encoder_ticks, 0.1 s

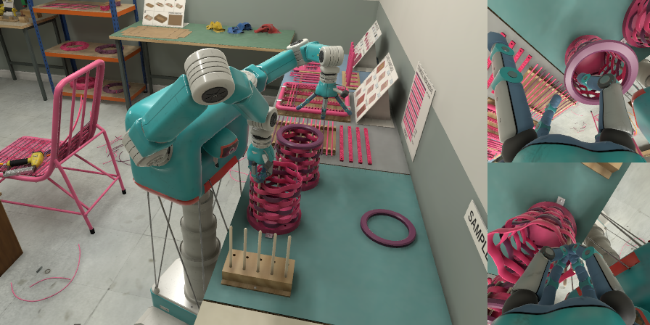R joints 140 35 -112 124 -51 47 95, 282 -46 202, 0 1 -100, -100 10 0, 0, tips 0 -5 123, 6 0 124, 0 6 124, -5 0 124. L joints 76 90 -48 122 -68 102 -20, 351 348 281, 1 -1 -100, 28 -96 1, 39, tips 0 26 123, 95 0 110, 0 -26 123, -95 0 109. Torso joints 417. Base. Camera 680 -919 880, -39 74 -54, 88 47 2
3636,2445,778,3463,1462,2583,3127,0,0,-5,123,6,0,124,0,6,124,-5,0,124,2915,3072,1507,3434,1276,3204,1822,39,0,26,123,95,0,110,0,-26,123,-95,0,109,417,0,0,2048

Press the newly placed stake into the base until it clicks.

3642,2476,783,3474,1473,2605,3112,1,0,-7,123,8,0,124,0,8,124,-7,0,124,2918,3071,1508,3435,1278,3206,1825,40,0,27,124,97,0,108,0,-26,123,-97,0,107,417,0,0,2048
